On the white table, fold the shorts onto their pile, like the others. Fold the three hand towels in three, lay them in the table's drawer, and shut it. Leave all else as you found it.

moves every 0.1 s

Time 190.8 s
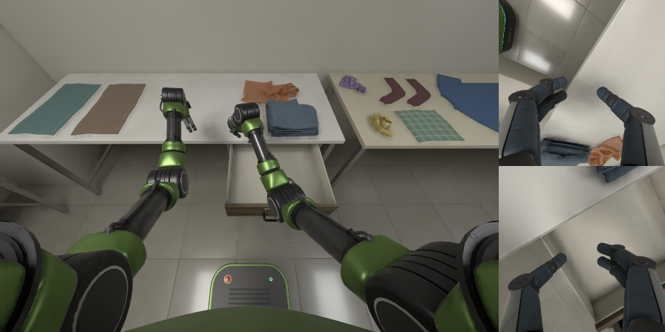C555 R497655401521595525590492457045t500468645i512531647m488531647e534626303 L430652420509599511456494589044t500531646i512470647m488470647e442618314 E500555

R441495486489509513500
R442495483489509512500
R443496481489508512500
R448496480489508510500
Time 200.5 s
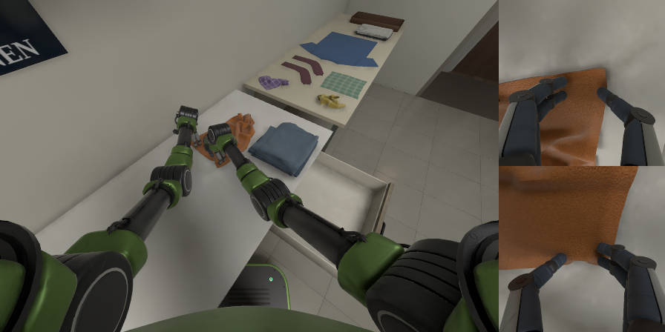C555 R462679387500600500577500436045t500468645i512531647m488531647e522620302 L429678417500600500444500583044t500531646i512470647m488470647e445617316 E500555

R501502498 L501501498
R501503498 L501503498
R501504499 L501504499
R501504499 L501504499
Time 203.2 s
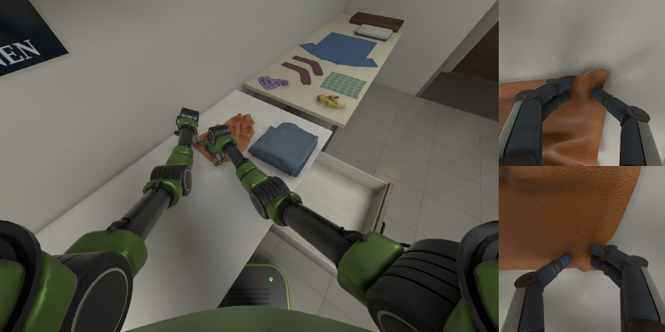C555 R461681388500600500577500436027t500476645i512520645m488520645e521619304 L429681418500600500444500583028t500524645i512479646m488477646e445617317 E500555

Rt500495501i500509502m500508502 L501504497t500505501i500494501
R502504498t500496501i500508502m500508502 L501504497t500504501i500494501m500496501
Rt500502500i500500501m500500501 Lt500498500i500501500m500501500
Rt500509497i500494499m500494499 Lt500489497i500508498m500507498
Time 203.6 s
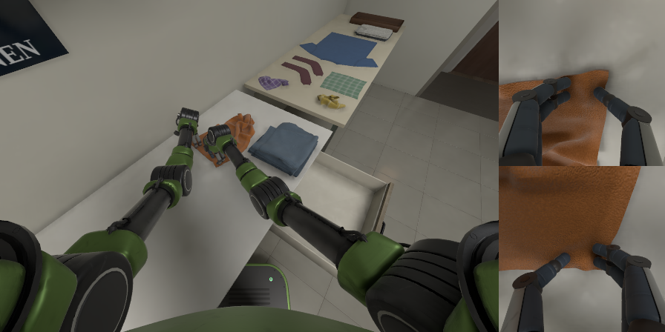C555 R461680388500600500577500436033t500474645i512524646m488524646e521619304 L429681418500600501444499583033t500526645i512476646m488476646e445617317 E500555

R501504498t500516494i500489497m500488497 L501504497t500481493i500514496m500514496
R501503499t500516494i500487496m500487496 Lt500480492i500516495m500516495
Rt500515495i500488497m500488497 Lt500485494i500513496m500514496
R501502499t500511497i500493499m500492498 L500502498t500495499i500508499m500508499
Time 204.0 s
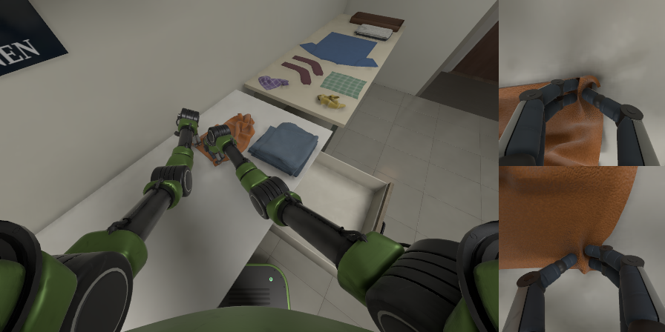C555 R461681388500600500577500436012t500485642i512511643m488516644e521619304 L429681417500600500444500583003t500508639i512488643m488487643e445617316 E500555

R501503498t500507499i500499501m500494500 Lt500501503i500503501m500504501
Rt500503500i500503502m500495500 Lt500503503i500501501m500502501
R502504498t500501500i500504502m500497500 L500504498t500503503i500500501m500501501
Rt500501501i500504502m500498501 Lt500503502i500499501m500500501
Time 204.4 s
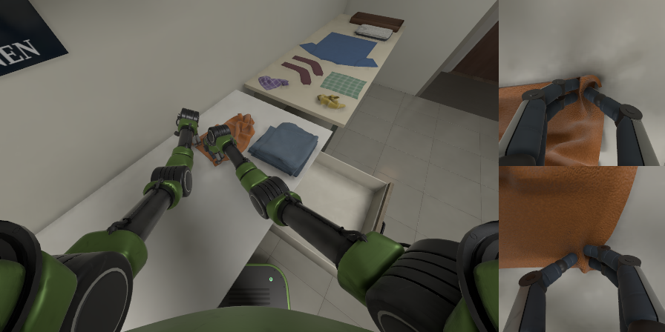C555 R461681388500600500577500436012t500484643i512511644m488516645e521619304 L429681417500600500444500583006t500511642i512488644m488487644e445617316 E500555

Rt500501501i500504502 L500504498m500499501
R501505499t500499501i500505502m500500501 L501504497t500505502i500496502m500497502
Rt500497501i500506502m500502501 Lt500507502i500494502m500495502
R501505499t500496501i500506502m500503501 Lt500507502i500493502m500494502
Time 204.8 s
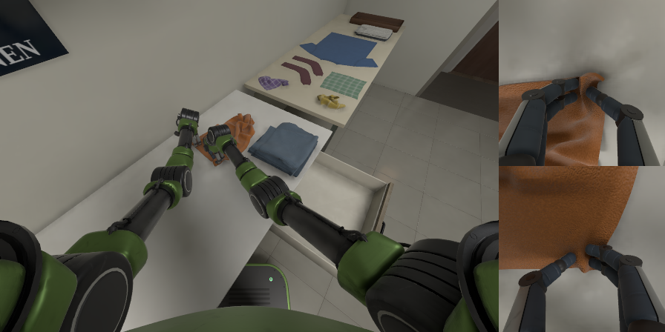C555 R461681389500600500577500436016t500482644i512514645m488517645e521618304 L429681417500600501444499583012t500515644i512487645m488486645e445617316 E500555

Ri500507502 Lt500507502i500492502m500493502
R502504498t500497501i500507502m500503502 Lt500507502i500492502m500492502
Rt500501500i500501501m500501501 Lt500502502i500497502m500496502
Rt500507498i500495499m500496499 Lt500498500i500500501m500500501
R501505498t500513495i500491497m500492497 Lt500492497i500505499m500505499
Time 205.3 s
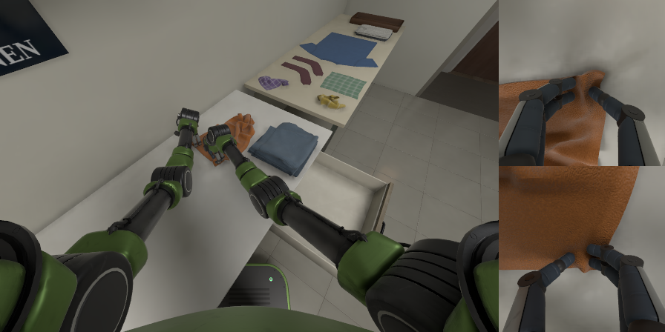C555 R461681389500600500577500436017t500482645i512515645m488517645e521618304 L429681417500600501444499583018t500518645i512483646m488483646e445617316 E500555

Rt500514495i500490497m500491497 Lt500487495i500510497m500510497
Rt500518492i500488495m500486495 L501505497t500484493i500513496m500513496
Rm500485495
R501504499t500522488i500487494m500480492 L500503497t500486493i500513495m500515495
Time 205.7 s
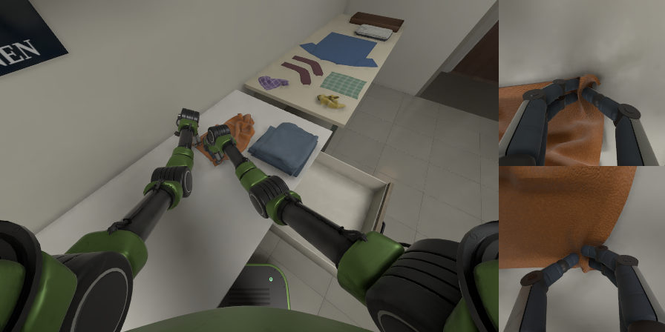C555 R461681389500600500577500436008t500487643i512507643m488516645e521618305 L430681417500600500444500583003t500508641i512489644m488488645e445618316 E500555

R501504499t500523487i500486493m500478491 Lt500487494m500514495
R500504499 Lt500482490i500517492m500518492
Rt500520489 L500504498t500481489i500518492m500519491
Rt500514493i500488495m500487495 L501503497t500480489i500518492
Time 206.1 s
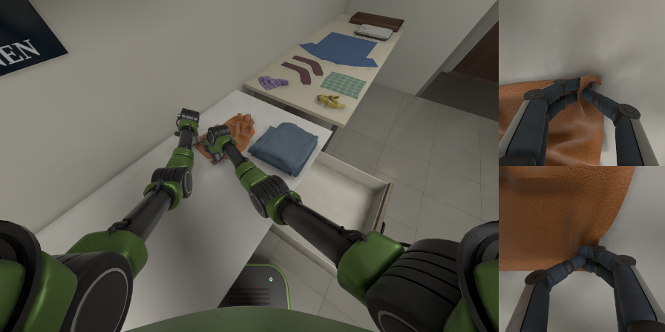C555 R461681388500600500577500436000t500497638i512504641m488506641e521618305 L430681417500600500444500583001t500508641i512490644m488489644e445618316 E500555

R500503499
Lm500519491
R500504499t500515492i500486494m500486494
L501504498m500519491
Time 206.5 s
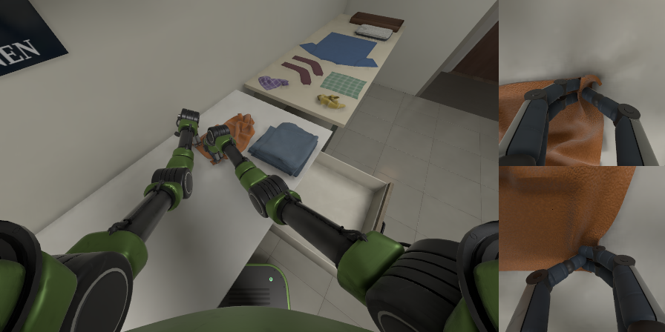C555 R460681389500600500577500436000t500497639i512504642m488505642e521617305 L430681416500600500444500583001t500508641i512490644m488489644e446619315 E500555

Ri500486493
Rt500516491i500485493m500486494
L501504497
R501505499t500517490m500486493
Ri500485492m500485493
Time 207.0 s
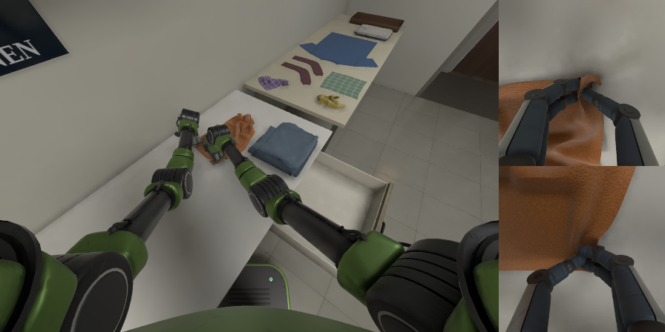C555 R460681389500600500577500436000t500497640i512503643m488505643e520617305 L430681416500600501444500583001t500508641i512490644m488489644e446619315 E500555

R501504499
Ri500484492
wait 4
R501500498 L500500498
R500496497 L500496497
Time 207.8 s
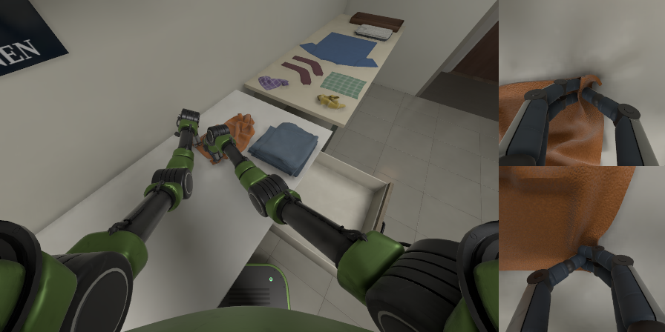C555 R460681389500600500577500436000t500497640i512503643m488504643e520617305 L430681416500600500444500583001t500508641i512490644m488489644e446619315 E500555

R499488496 L499488496
R498481494t500518489 L498480494m500519491
R496473491501498500500i500485492m500486493 L495472490500498500500
R495469488501496500500t500515491 L492469485500496500500i500518492
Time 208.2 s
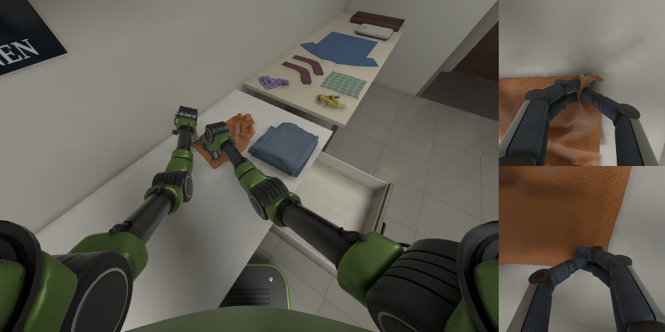C555 R460676386500600500577500436000t500500639i512501643m488502643e521619303 L429675414500600500443500582000t500507641i512491644m488490644e446621312 E500555

R493470485500495500500t500490507i500504504m500504504 L489470482500495500500
R494479488t500492507i500502504m500503504 L491479485m500519491
Rt500495506i500500503m500501503 L494488490
Rt500497501i500499500m500500501
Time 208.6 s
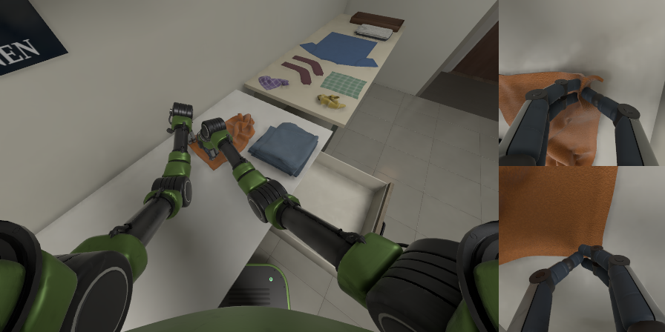C555 R458669384500600500580500439000t500494645i512503647m488505647e520620301 L426669410500600500440500580000t500508641i512491644m488490645e445624310 E500555

Rt500511495i500491496m500490496 Lm500519491
Rt500504498i500497498m500495498
Rt500502500i500499499m500498499
Rt500501500 Lt500479488
hold
Ri500499499
Rt500499500i500501500m500501500
Rt500495501i500505500m500505500
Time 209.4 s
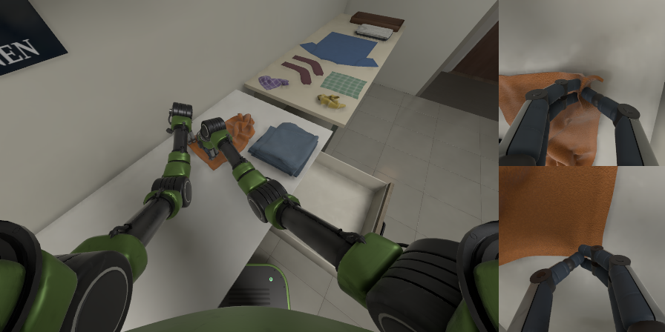C555 R457669384500600500580500440000t500495645i512504646m488504646e520620301 L426669410500600500440500580000t500508641i512491644m488490645e445624310 E500555

R501499499500501500500t500491501i500510500m500510500
Rt500494501i500507500m500506500
Rt500492500i500509500m500509500
Rt500495500m500505500 L501500499
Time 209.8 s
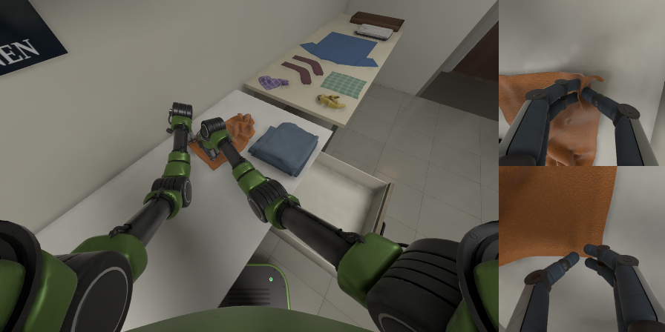C555 R457669384500600500579499439009t500487646i512512646m488512646e520620301 L426669410500600500440500580000t500508641i512491644m488490645e445624310 E500555

R501500499500501500500t500493500i500507500m500507500
Rt500495500m500505500
Rt500494500i500506500m500506500 L501500498
R501500499t500495500i500505500m500506500 L502500498
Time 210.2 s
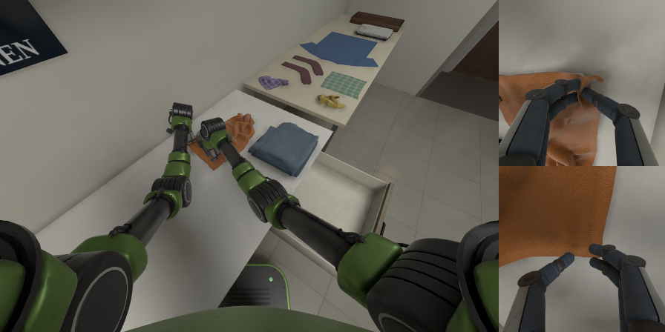C555 R457670384501600500579499438023t500479646i512519646m488519646e520620301 L426669410500600500440500580000t500508641i512491644m488490645e445624310 E500555

R501500499500501500500t500495500i500505500m500506500 L502501498
Rt500495500i500505500m500505500
R500500499t500495500i500505500m500505500 L501501499
R500501499501501501500t500495500i500506500m500505500
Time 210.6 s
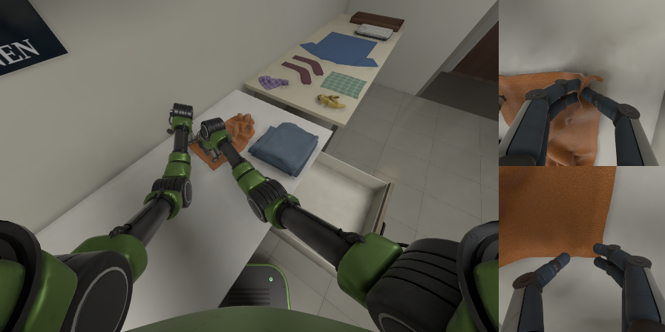C555 R457670384501600500578499438036t500473646i512525646m488526646e520620301 L426670410500600500440500580000t500508641i512491644m488490645e445624309 E500555

Rt500496500m500504500 L501501498
R501501499t500495500i500505500m500505500
R501500499500501500500t500496500i500504500m500504500 L502501498
R501500499t500495500i500505500m500505500
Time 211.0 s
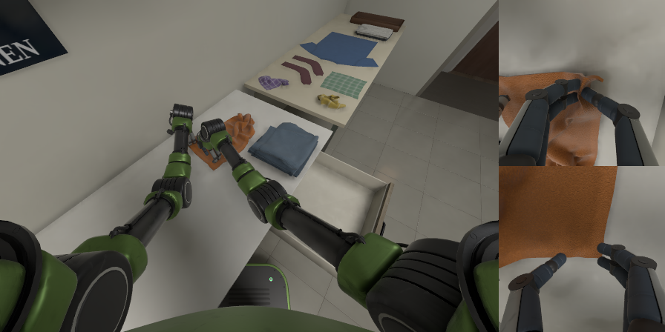C555 R457670384500600500578500437047t500467646i512531646m488531646e520620301 L426670409500600500440500580000t500508641i512491644m488490645e445625309 E500555

R501501499500501500500t500496500i500505500m500504500 L502501499
R500502499t500495500i500505500m500505500 L501501498
R500503499500501500500t500496500i500504500m500504500 L502502498
R500506500 L503504497
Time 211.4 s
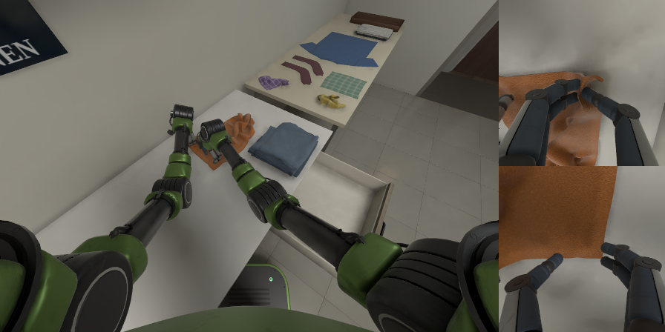C555 R457671384500600500577500436057t500462646i512536646m488536646e520620301 L427671409500600500440500580000t500508641i512491644m488490645e445625309 E500555

R499513501 L505507496
R499518501 L506510495
R498519501 L506510496
R499515500 L505508496
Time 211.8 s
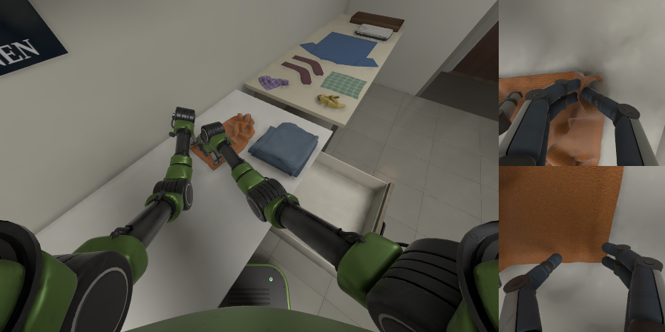C555 R456676384500600500577499436059t500461646i512538646m488537646e519619302 L428674408500600500440500580000t500508641i512491644m488490645e446626308 E500555

hold
hold
hold
hold
hold
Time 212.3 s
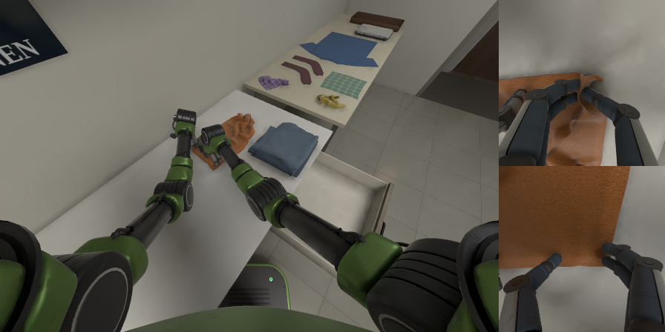C555 R456678385500600500577500436060t500461646i512538646m488537646e519618302 L429675408500600500440500580000t500508641i512491644m488490645e446627307 E500555

R501500499
R501501499
R501502499
R501503499
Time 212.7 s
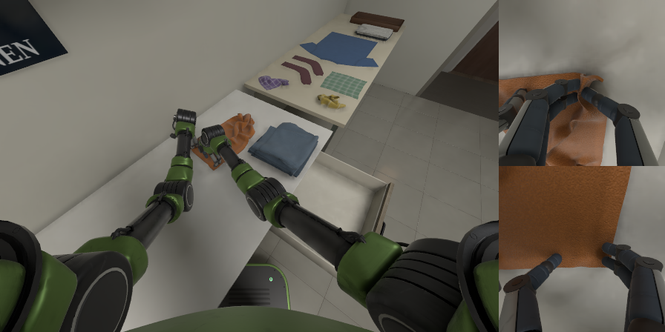C555 R456679385500600500577500436060t500461646i512538646m488537646e519618302 L429675408500600500440500580000t500508641i512491644m488490645e446627307 E500555

R501504499
R501504499
R501504499
R501504498
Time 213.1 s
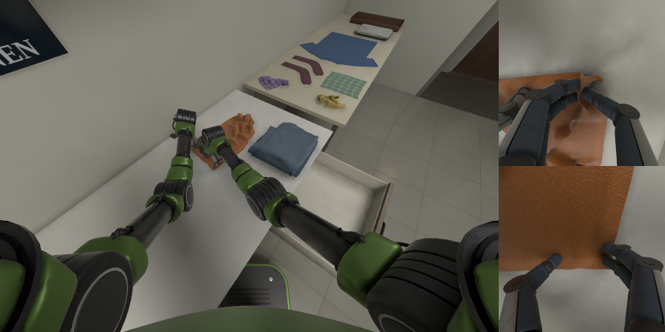C555 R456680385500600500577500436060t500461646i512538646m488538646e519618302 L429675408500600500440500580000t500508641i512491644m488490645e446627307 E500555

R501504498
hold
Ri500500501m500501501
hold
Rt500501500i500499500m500499500
R502504498t500508499i500494499m500494499
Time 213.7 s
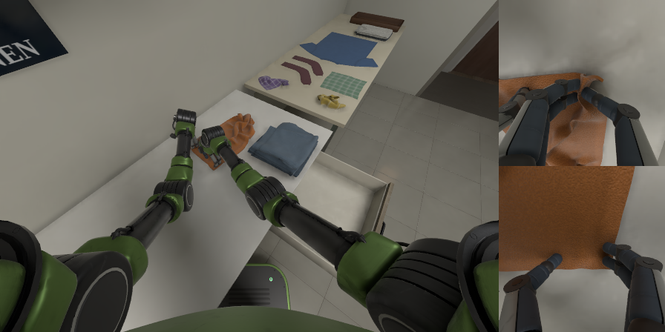C555 R456680385500600500577500436059t500462645i512538646m488538646e518618303 L428675408500600500440500580000t500508641i512491644m488490645e446627308 E500555

Rt500514498i500489499m500489499
Rt500516497i500487499m500487499
Rt500512498i500489499m500489499
R501503498t500506500
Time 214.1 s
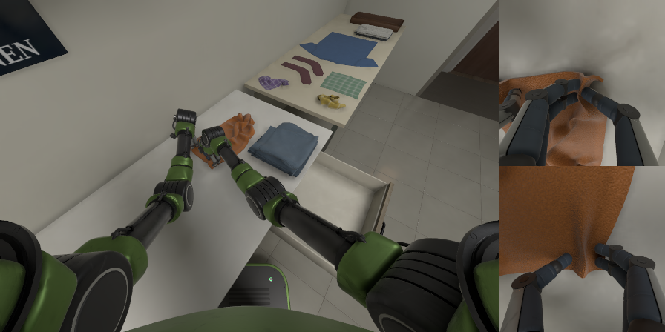C555 R456681385500600500577500436031t500478643i512526645m488525645e519618303 L428675408500600500440500580000t500508641i512491644m488490645e446627308 E500555

Ri500496500m500496500
Rt500497501i500501501m500501501
Rt500491502i500505502m500506502
Rt500488502i500508502m500508502
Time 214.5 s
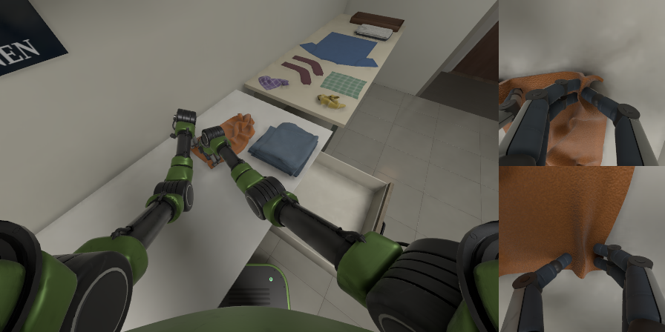C555 R455681385500600500577500436034t500475644i512526646m488525645e518617303 L428675408500600500440500580000t500508641i512491644m488490645e446627308 E500555

Rt500489502m500509502
Rt500491501i500508501m500508501
R502504498i500507501m500507501
Rt500495501m500506501
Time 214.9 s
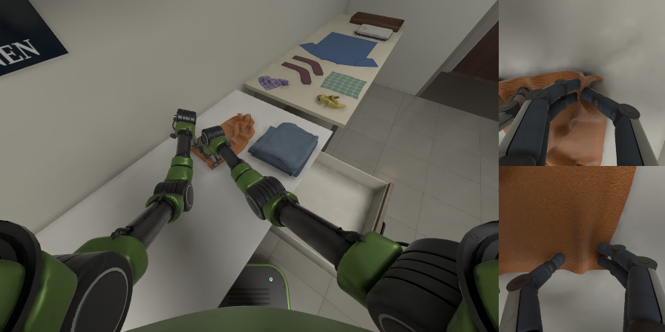C555 R455680385500600500577500436049t500466645i512532646m488531646e518617303 L428675408500600500440500580000t500508641i512491644m488490645e446627308 E500555

Rt500499500i500501500m500501500
Rt500510498i500493499m500493499
Rt500520495i500485497m500486497
Rt500526492i500480495m500480495
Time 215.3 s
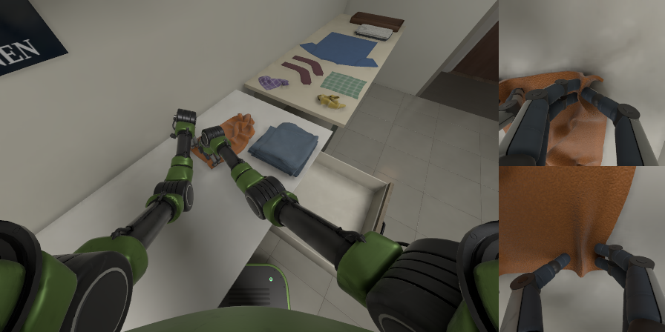C555 R455681385500600500577500436028t500478643i512523645m488523644e518617303 L428675408500600500440500580000t500508641i512491644m488490645e446627308 E500555

Rt500520493i500482496m500483496
R501503498t500508498i500491499m500491499
R501502498t500499503i500497502m500498502
R501502498t500496504i500501502m500502503
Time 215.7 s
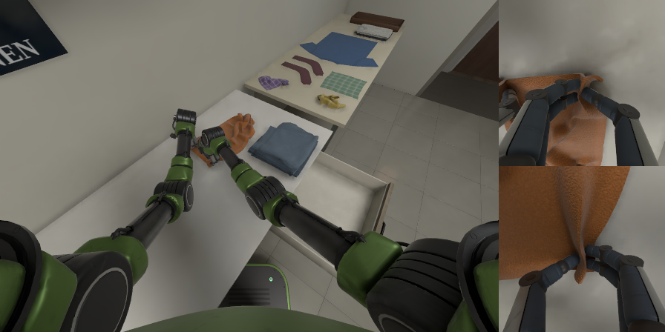C555 R455681385500600500577500436007t500488641i512512643m488512643e518617303 L429675408500600500440500580000t500507641i512491644m488490645e446627308 E500555

R501503498t500496503i500502502
Rt500496503m500503503
Ri500503502
Rt500494502i500506502m500506502
Rt500490502i500510502m500511502
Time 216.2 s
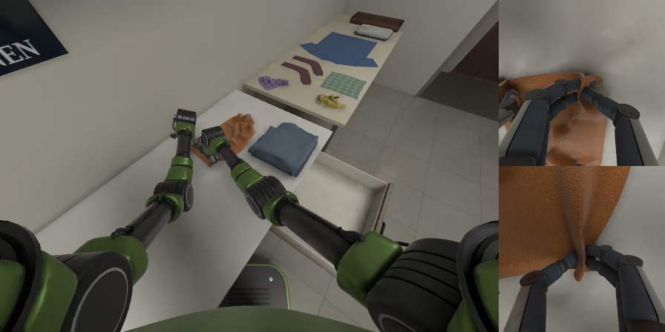C555 R455681386500600500577500436011t500485643i512514644m488512644e518617303 L428675408500600500440500580000t500507641i512491644m488490645e446627308 E500555

Rt500488502i500512502m500513502
R502504498t500488502i500512502m500513502
Rt500490502i500511502m500512502
Rt500492502i500509502m500511502
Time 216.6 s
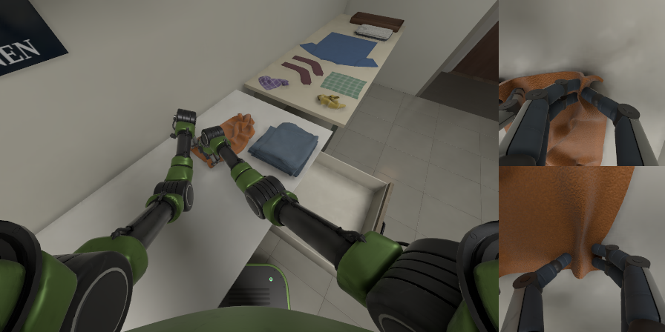C555 R455681386500600500577500436031t500475645i512523646m488523645e518617303 L428675408500600500440500580000t500507641i512491644m488490645e446627308 E500555

R503504497t500493502i500508502m500509502
Rt500499500i500502501m500503501
R502504497t500510498i500493499m500493499
Rt500520493i500485496m500485496
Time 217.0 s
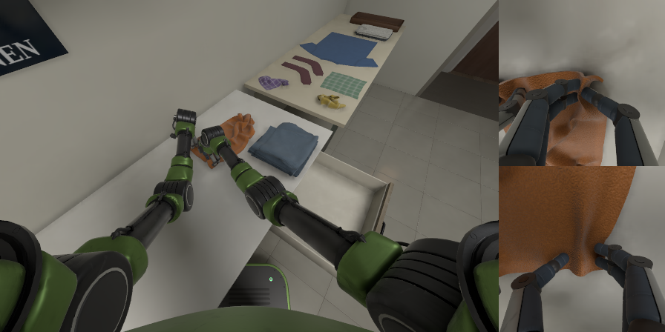C555 R455680386500600500577500436035t500474645i512526646m488526646e518617303 L428675408500600500440500580000t500507641i512491644m488490645e446627308 E500555

Rt500526490i500480494m500480494
Rt500519492i500483495m500483495
R501501499t500508498i500491498m500492499
R501501499t500501501i500497500m500498501 Li500518491
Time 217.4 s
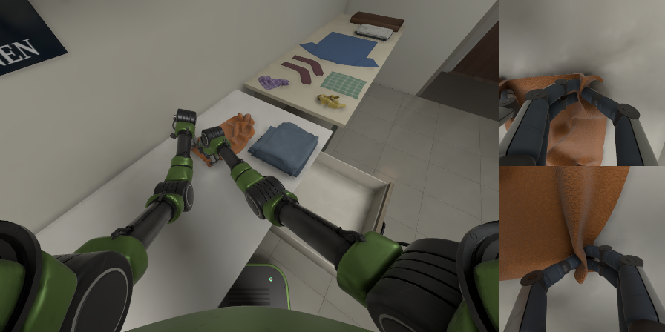C555 R455681385500600500577500436003t500491640i512511643m488511642e518617303 L429675408500600500440500580000t500507641i512491644m488490645e446627307 E500555

R501502498t500499503i500500502m500501502
R502503498t500498503i500501502m500502502
Rt500497503i500502502m500503502
R502504498t500497502
Rt500495502i500504502m500504502
